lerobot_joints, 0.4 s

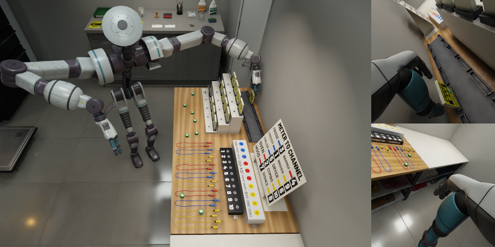R joints -4 115 22 135 64 -52 72, 579 -307 1097, 0 0 -100, 100 0 0, 119, tips 21 -14 152, 30 130 154, 6 130 155. L joints 87 96 -80 68 133 -53 -75, 516 884 985, 8 11 -99, -88 47 -2, 51, tips 21 -9 153, 21 -106 155, 9 -54 93. Torso joints 485. Base. Camera 1521 -386 2194, -58 35 -73, 51 86 1
{"right_j1.pos": -4.4, "right_j2.pos": 115.0, "right_j3.pos": 21.6, "right_j4.pos": 134.6, "right_j5.pos": 63.6, "right_j6.pos": -51.8, "right_j7.pos": 72.2, "right_grip.pos": 100, "right_thumb_x.pos": 21.3, "right_thumb_y.pos": -13.6, "right_thumb_z.pos": 151.9, "right_index_x.pos": 30.0, "right_index_y.pos": 129.6, "right_index_z.pos": 153.6, "right_middle_x.pos": 5.7, "right_middle_y.pos": 130.3, "right_middle_z.pos": 154.5, "left_j1.pos": 86.5, "left_j2.pos": 96.2, "left_j3.pos": -80.1, "left_j4.pos": 68.0, "left_j5.pos": 133.4, "left_j6.pos": -53.0, "left_j7.pos": -75.1, "left_grip.pos": 43, "left_thumb_x.pos": 21.1, "left_thumb_y.pos": -9.1, "left_thumb_z.pos": 153.2, "left_index_x.pos": 21.1, "left_index_y.pos": -106.4, "left_index_z.pos": 154.6, "left_middle_x.pos": 8.9, "left_middle_y.pos": -54.2, "left_middle_z.pos": 93.1, "t1.pos": 485.2, "forward.pos": 0.0, "left.pos": 0.0, "turn_left.pos": 0.0}

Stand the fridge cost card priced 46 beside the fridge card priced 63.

{"right_j1.pos": -4.4, "right_j2.pos": 115.0, "right_j3.pos": 21.6, "right_j4.pos": 134.6, "right_j5.pos": 63.6, "right_j6.pos": -51.8, "right_j7.pos": 72.3, "right_grip.pos": 100, "right_thumb_x.pos": 21.2, "right_thumb_y.pos": -13.5, "right_thumb_z.pos": 151.9, "right_index_x.pos": 30.0, "right_index_y.pos": 129.5, "right_index_z.pos": 153.6, "right_middle_x.pos": 5.7, "right_middle_y.pos": 130.2, "right_middle_z.pos": 154.5, "left_j1.pos": 86.1, "left_j2.pos": 96.2, "left_j3.pos": -80.9, "left_j4.pos": 68.3, "left_j5.pos": 134.2, "left_j6.pos": -51.9, "left_j7.pos": -75.9, "left_grip.pos": 43, "left_thumb_x.pos": 21.1, "left_thumb_y.pos": -9.2, "left_thumb_z.pos": 153.3, "left_index_x.pos": 21.2, "left_index_y.pos": -106.8, "left_index_z.pos": 154.6, "left_middle_x.pos": 8.9, "left_middle_y.pos": -54.3, "left_middle_z.pos": 92.3, "t1.pos": 485.2, "forward.pos": 0.1, "left.pos": 0.0, "turn_left.pos": 0.0}
